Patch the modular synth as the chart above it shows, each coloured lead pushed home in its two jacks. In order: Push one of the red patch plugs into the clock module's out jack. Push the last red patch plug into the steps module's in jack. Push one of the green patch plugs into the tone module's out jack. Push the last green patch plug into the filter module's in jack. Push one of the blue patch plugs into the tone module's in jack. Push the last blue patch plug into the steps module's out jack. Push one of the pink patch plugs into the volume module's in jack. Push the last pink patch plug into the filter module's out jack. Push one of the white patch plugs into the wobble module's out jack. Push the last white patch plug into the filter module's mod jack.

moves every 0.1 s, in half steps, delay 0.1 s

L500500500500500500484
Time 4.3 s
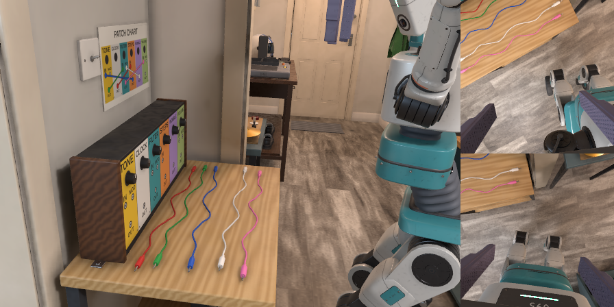C520 R578520546500600500547500588128e636475588 L561514484500600500546500589128e595483427

L487504495504490500500e487510491
L469508490510476497467e471522477
L443516478519460494500
L420524471527442493465
L411532464529432491500
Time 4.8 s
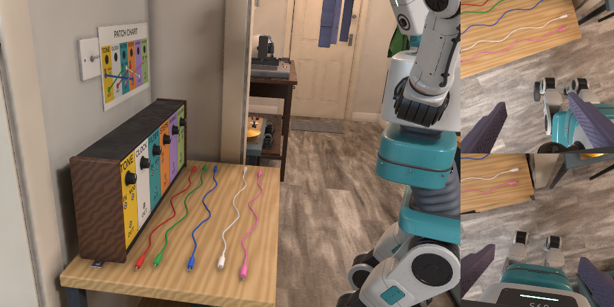C520 R578520546500600500547500588128e636475588 L552517480502599512524488596085e591487423

L409540460527428489484
L411548458527426487500
L415554458526428485484e495554458
L420560457524428485500
L425566458524426483484
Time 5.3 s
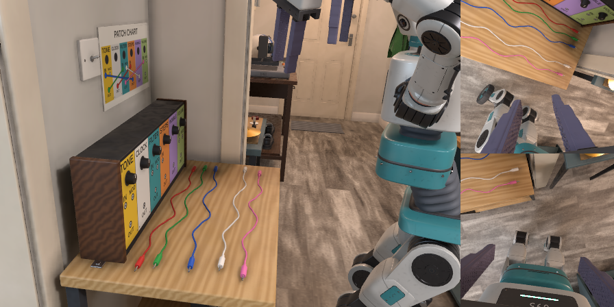C520 R578520546500600500547500588128e636475588 L525532468496591540448464578046e586504408

L429570462526426479500
L435572463525428477500e508554469
L440570469525428477500e519542474
L447568474527430477500e526530479
L451568478529430476500e530516484
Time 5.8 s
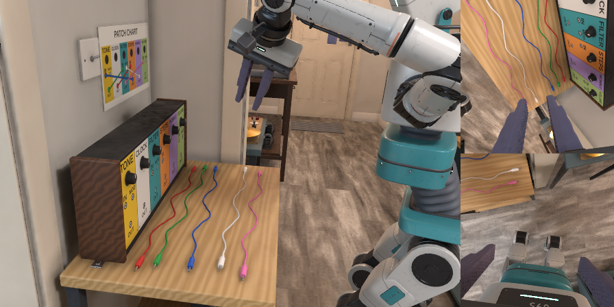C520 R578520546500600500547500588128e636475588 L509550459484582555408467522030e587517401

L453564479531430476500e531504490
L456558483533432476500
L458554485533434476500
L460548487535434476500
L462542484537434476500
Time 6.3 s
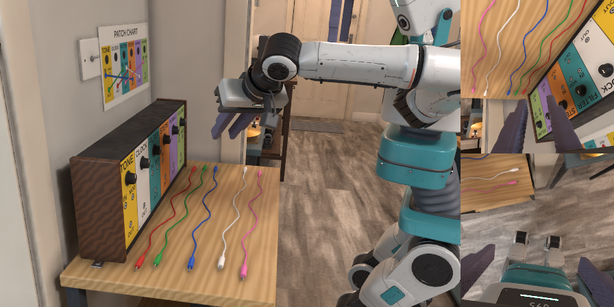C520 R578520546500600500547500588128e636475588 L495567454460568562415499447030e596519398

L462538484539436475500
L464534484540436477500
L465530480540436477500
L465526478542438477500
L467524476544438479500
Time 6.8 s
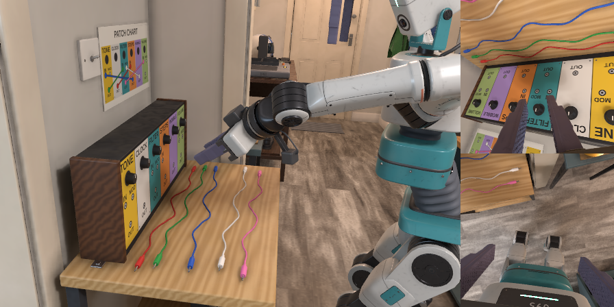C520 R578520546500600500547500588128e636475588 L485577449438556555464543417030e598517398

L469526473544438481500
L470524467544438483500
L472522465544440483500
L474522465544440483500
L476522463545440485500
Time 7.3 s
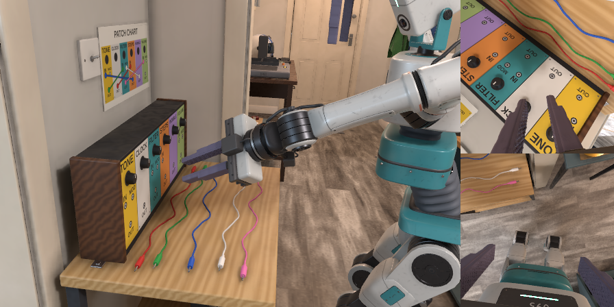C520 R578520546500600500547500588128e636475588 L477583440420549535521577440030e596516399

L477522460547440488500
L481522460547440488500
L483522458547440490500
L485522457545440493500
L485520457546440495500
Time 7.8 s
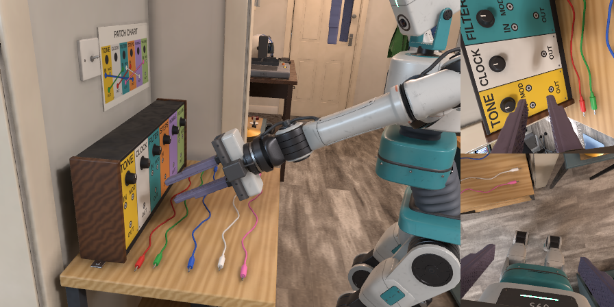C520 R578520546500600500547500588128e636475588 L472589430413547510547588495030e593520398

L485520459546438497500
L485520461544438501500
L488518463545440503500
L488516465545438507500
L486514467545438509500
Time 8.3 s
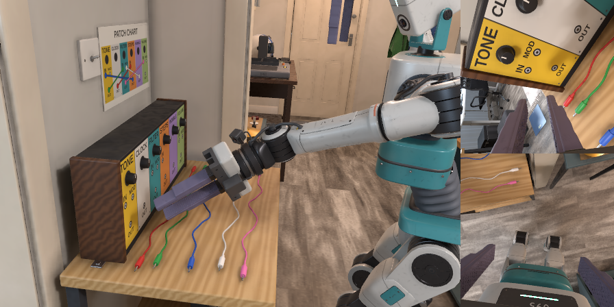C520 R578520546500600500547500588128e636475588 L468594419416550481532575558030e586531397

L485514474544438511500
L485514478544438513500
L488516483542438513500
L489514489540436515500
L491518495540436517500
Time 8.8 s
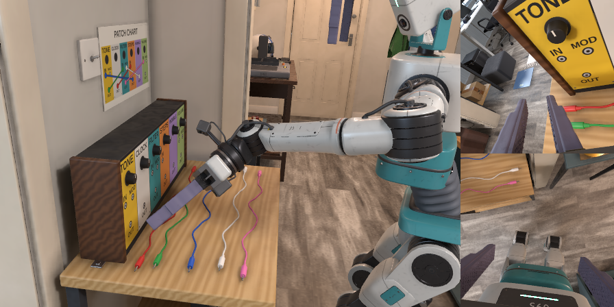C520 R578520546500600500547500588128e636475588 L464599413430555455478543588030e574543400

L492522503540436517500
L497528510538436516500
L502534518536436514500
L504532520529446511500
L504524518519462506500e468514534
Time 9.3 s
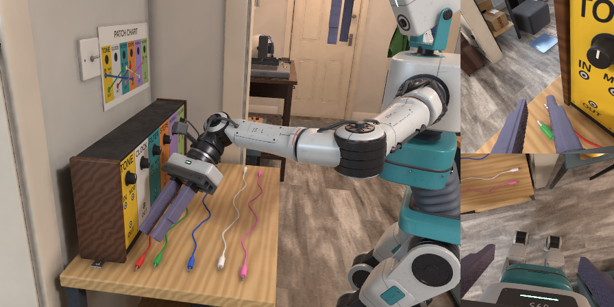C520 R578520546500600500547500588128e636475588 L464607416456567440422504563030e556557414

L503514510510478503500e478506523
L502504504504492502500
hold
hold
L496504498500500500497
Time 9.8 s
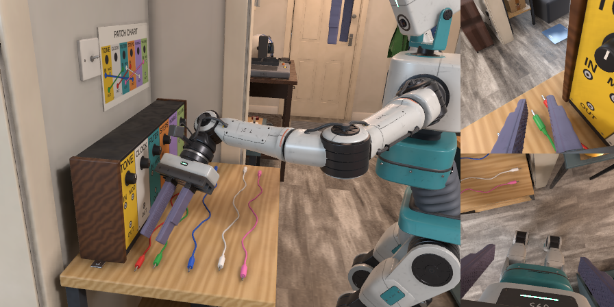C520 R578520546500600500547500588128e636475588 L464609418461569440416500554030e553558417

L484518498500502500500
L471536497
L467546496
L469548496500502502500
L481538496
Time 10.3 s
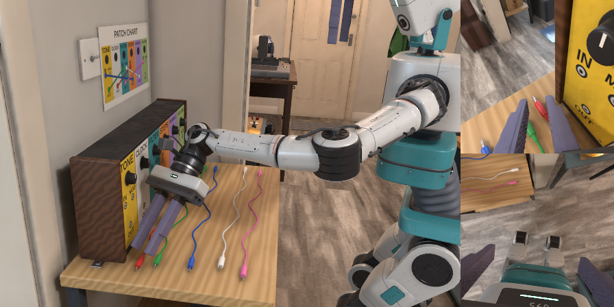C520 R578520546500600500547500588128e636475588 L458619417460570440417500555027e550562422

L494524497500502500500
L500510498
hold
L500500500
L500500500500500500473
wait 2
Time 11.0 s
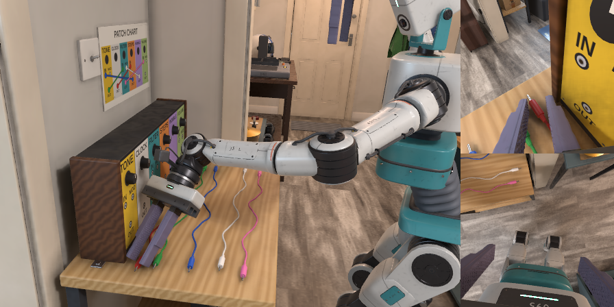C520 R578520546500600500547500588128e636475588 L457622416460570440417500556027e550563422

hold
hold
hold
hold
hold
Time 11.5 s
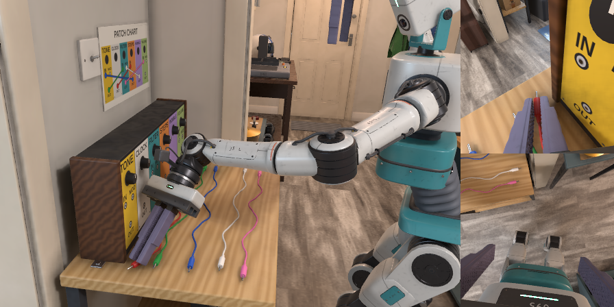C520 R578520546500600500547500588128e636475588 L457622416460569440417500556011e550563422

L506484501500506500500
L515468504500514500500
L520456518500530500500
L525454539500548500500
L525458556500556500500
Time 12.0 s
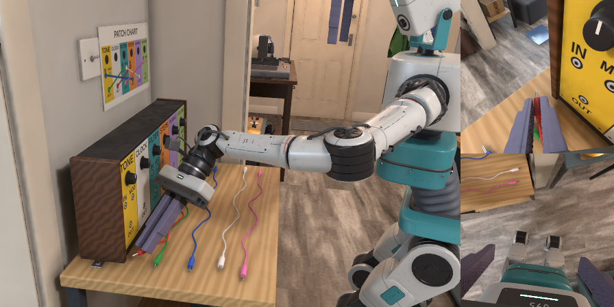C520 R578520546500600500547500588128e636475588 L460614419450569448428500570011e555559415

L520464566500558498500
L512468571502558498500
L509472574502558500500
L505476576500560500500
L499480575500558500500
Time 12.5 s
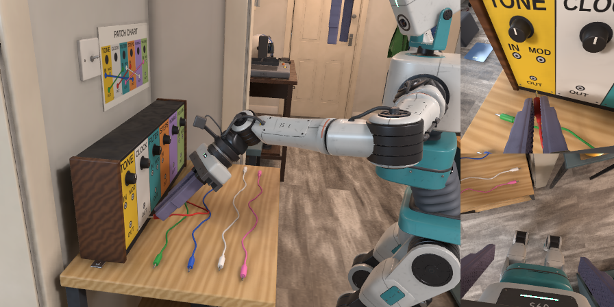C520 R578520546500600500547500588128e636475588 L465605438430569483476500597011e569547403

L489490562502550500500
L481498546502540500500
L485500524500524500500
hold
hold
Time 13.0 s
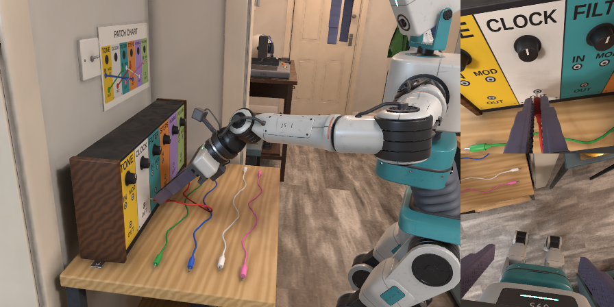C520 R578520546500600500547500588128e636475588 L462603451429569509513500599011e571545402

L500500500
hold
L500510500500498500500
L498524502500496500500
L496526502
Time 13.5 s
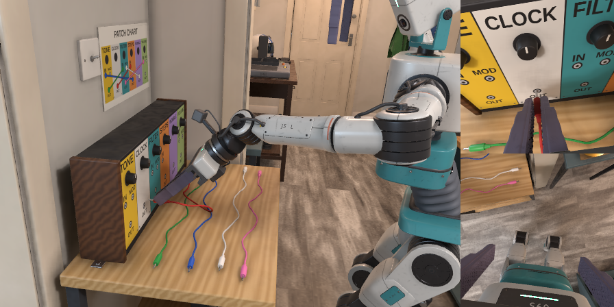C520 R578520546500600500547500588128e636475588 L462606451428569508511500599011e570546402

L494520501
L494510499
L492502501
L490500503
L488500501
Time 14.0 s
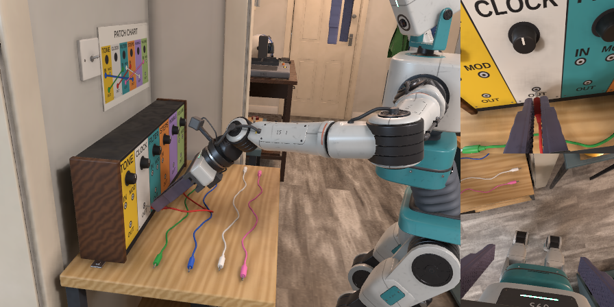C520 R578520546500600500547500588128e636475588 L460608451428569508511500599011e568547403

L484498502
L480498502
L480498502
L482498502
L480496502
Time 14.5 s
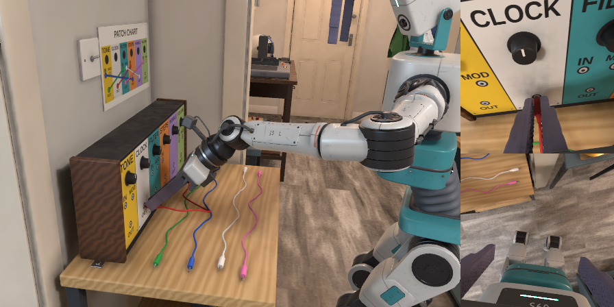C520 R578520546500600500547500588128e636475588 L456608452429570508511500599011e566550405

L480496502
L478494503
hold
L482496502
L492498501
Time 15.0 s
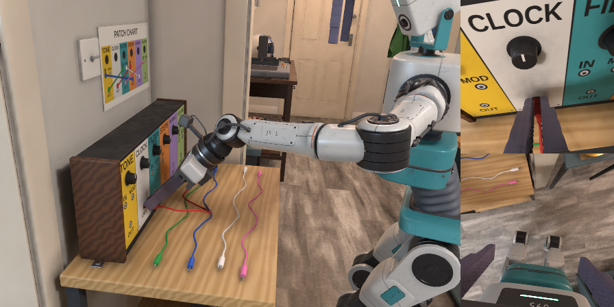C520 R578520546500600500547500588128e636475588 L456608452430571507511500599011e565550406

L496500500
L496500500
hold
hold
L496500500500500502512
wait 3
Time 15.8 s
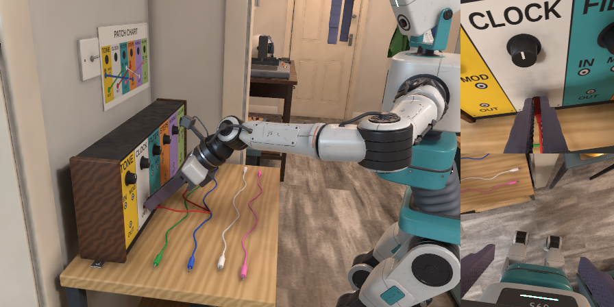C520 R578520546500600500547500588128e636475588 L456608452429570508511500599011e566550405

hold
hold
L504496500
L514484498
L525474505500504500500
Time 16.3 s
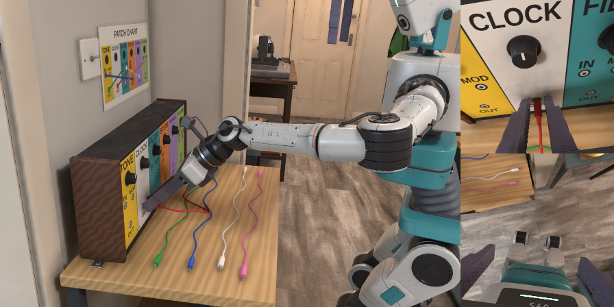C520 R578520546500600500547500588128e636475588 L456608452428569508511500599023e566550405

L539476538500518500500
L547482575500532500500
L544492604500540500500
L540498620500546500500
L535504629500548500500
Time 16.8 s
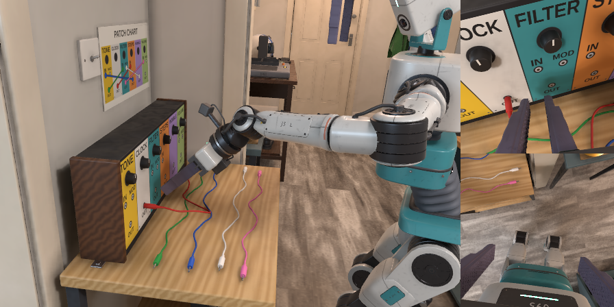C520 R578520546500600500547500588128e636475588 L466603466431569522531500595023e569546403

L531506627500548498508
L527506628500548498500e456530533
L525508628502546500500
L523508628502546500500
L523514626500546500500
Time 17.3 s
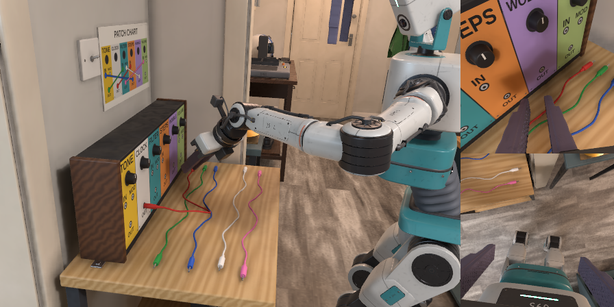C520 R578520546500600500547500588128e636475588 L475604502449569550570500571023e559554411

L519514625500546500500
L514516617500544500500
L504516590500534502500
L499514561500522502500
L499508528500512500500
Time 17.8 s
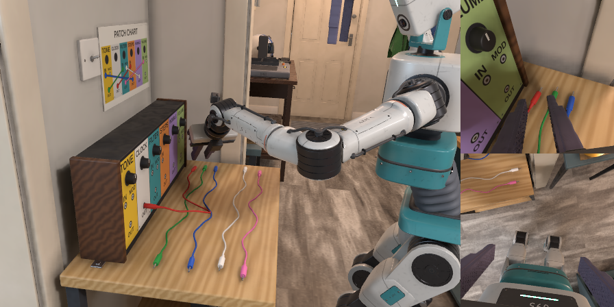C520 R578520546500600500547500588128e636475588 L479609536475570567594500535031e543566434

hold
hold
hold
hold
L496504502
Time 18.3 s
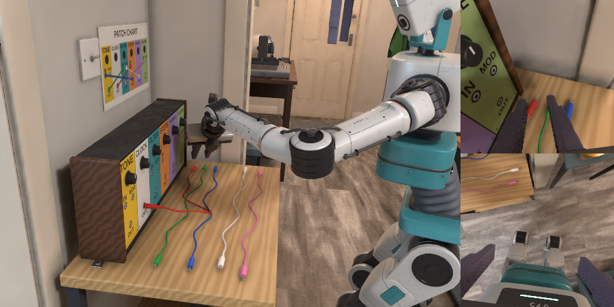C520 R578520546500600500547500588128e636475588 L479609538477570568595500532031e543566435

L487518510
L478536517
L476546519500498500500e493514527
L480546516e493512525
L487536510
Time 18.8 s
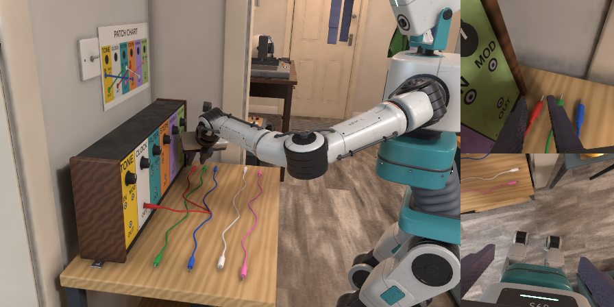C520 R578520546500600500547500588128e636475588 L474619542477570568594500533031e541570441

L495524505
L498512502
hold
hold
L500502500500500500469
hold
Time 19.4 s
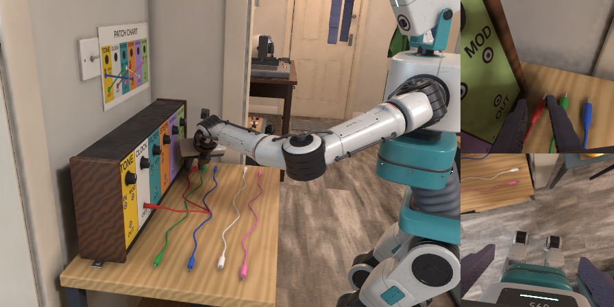C520 R578520546500600500547500588128e636475588 L473622543476569568594500533031e541571442

hold
hold
hold
hold
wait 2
L507488495500496500500
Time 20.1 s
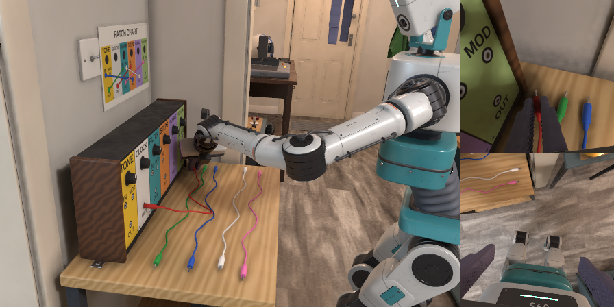C520 R578520546500600500547500588128e636475588 L473622543476569568594500533011e541571442

L516470486500490500500
L524454461500476500500
L527446434500462500500
L521436417500452500500
L513432406500448498500
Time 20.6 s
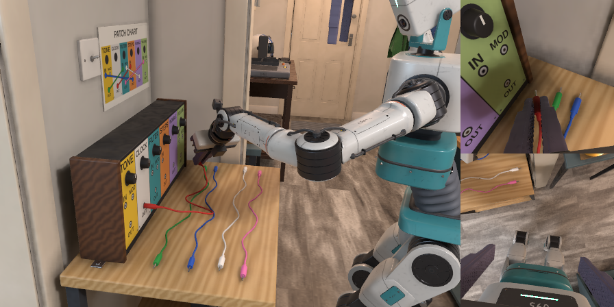C520 R578520546500600500547500588128e636475588 L479611531461570560584501554011e545565430

L506430399502444498500
L500430395502442500500
L489432392500442500500
L482436393500444498500
L469448403500448498500
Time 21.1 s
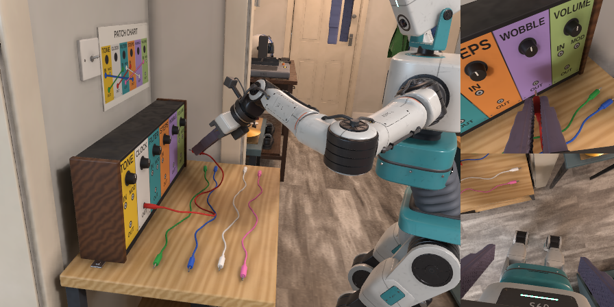C520 R578520546500600500547500588128e636475588 L479592503435569533545500589011e555555415

L458464420500454498500
L456486451500464500500
L461502478498476500500
L477506493498488500500
hold
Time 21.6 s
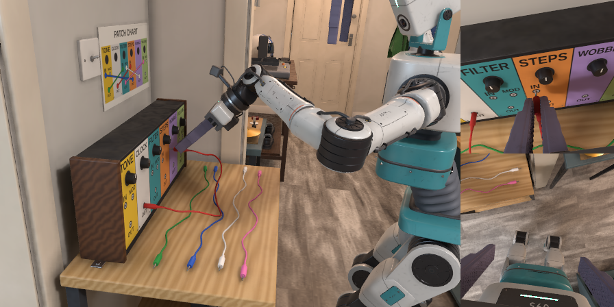C520 R578520546500600500547500588128e636475588 L468586488429570509512500599011e552555417

hold
hold
L500506502
L496524502
L492542503
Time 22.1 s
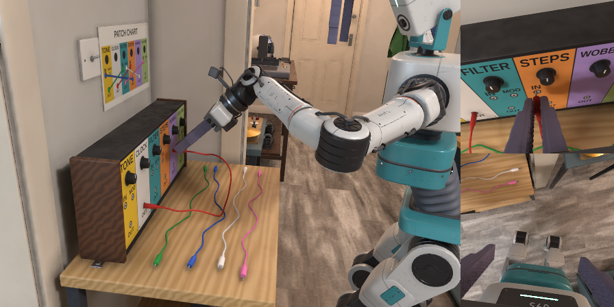C520 R578520546500600500547500588128e636475588 L468588488429570509512500599011e552556418

L490538503
L492524501e498500502
L494512501
L492502501
L490500501
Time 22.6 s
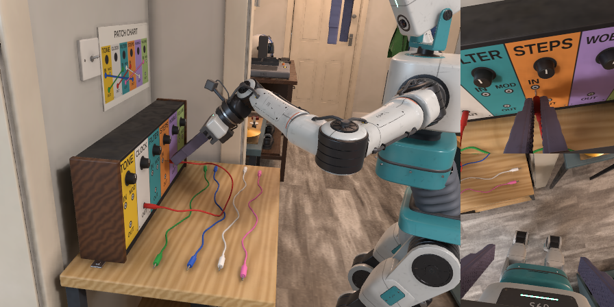C520 R578520546500600500547500588128e636476588 L466595489429570509512500599011e552557418

L486498502
L484498502
L480498502
L480496502
L480496502
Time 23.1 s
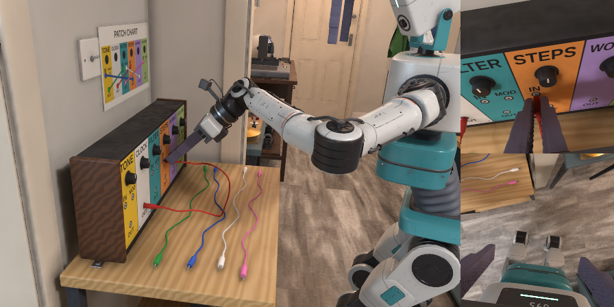C520 R578520546500600500547500588128e636476588 L462594489429570509512500599011e551557420

L476496503
L476494503
L478494503
hold
L488496501
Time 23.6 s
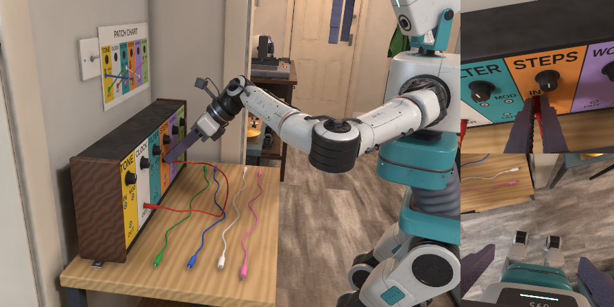C520 R579520546500600500547500589128e636476588 L461594489431572508512501599011e549558422

L496498500
L498500502
hold
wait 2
L496498502500500502512
hold
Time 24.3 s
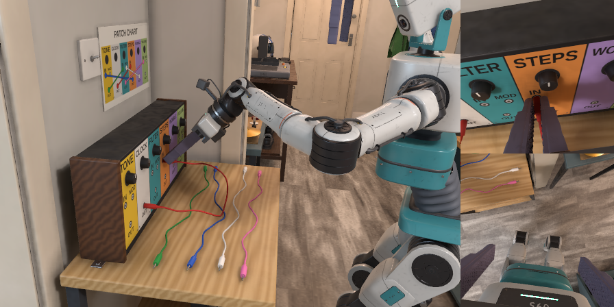C520 R578520546500600500547500588128e636476588 L461594489429570508512500599011e550558421

hold
hold
L508494499
L520480498
L528476483500490500500
